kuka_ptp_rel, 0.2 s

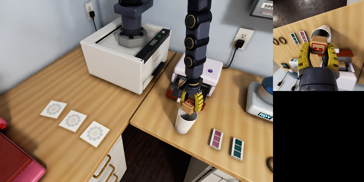R joints 33 23 -2 23 1 1 -101, 402 -254 166, 22 -15 -96, -91 33 -26, 38. Camera 399 -650 605, -34 59 -73, 87 50 0

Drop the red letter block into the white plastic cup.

PTP_REL {A1 1.80, A2 1.13, A3 -1.84, A4 -1.44, A5 0.19, A6 1.56, A7 1.62}
GRIP(20.4)
